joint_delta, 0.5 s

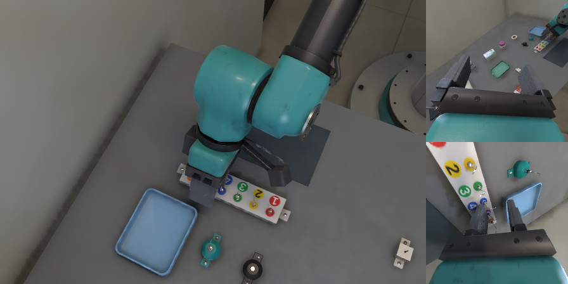R joints -16 78 44 -17 35 82, 901 11 41, 43 25 -87, 74 46 50, 39. L joints 4 12 138 -4 -45 135, 559 336 293, 97 -7 -25, -17 -89 -42, 94. Camera 968 188 656, -17 -35 -92, -83 55 -6

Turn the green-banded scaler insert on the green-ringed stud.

R458480595439429604496 L500500500499500501500
